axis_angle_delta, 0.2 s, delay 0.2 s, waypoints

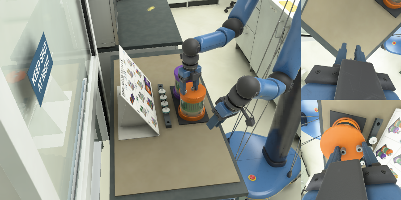R 521 147 170, 0 0 -100, 93 37 0, 58. L 486 435 220, 38 -20 -90, -84 -48 -25, 25. Base. Camera 765 1217 1026, -4 -77 -64, -99 10 -5

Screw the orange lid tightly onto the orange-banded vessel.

right position: 0.0 -0.8 -1.6; rotation: 0.00 0.00 -1.00 16.7; gripper: 4.8
left position: 0.2 0.0 -0.1; rotation: -0.35 0.94 -0.02 0.2
base: 0.0 0.0 0.0
